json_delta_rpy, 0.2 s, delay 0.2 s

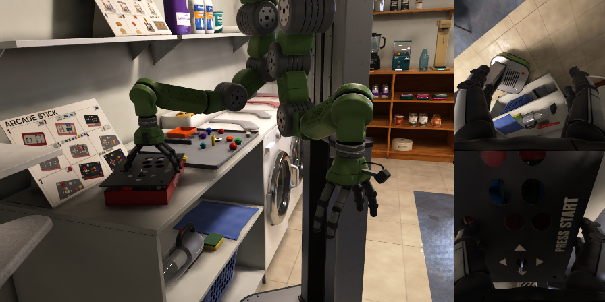R 491 -72 67, 1 0 -100, -96 27 -1, 126, tips 18 -83 141, 18 85 140, -18 85 140, -18 -84 140. L 86 439 75, 0 0 -100, 92 39 0, 126, tips 18 74 147, 18 -74 147, -18 -74 147, -18 74 147. Base. Camera 498 1123 477, -20 -93 -29, -97 23 -5

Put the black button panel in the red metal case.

{"right": {"position": {"x": 0.4, "y": -0.5, "z": -3.9}}}
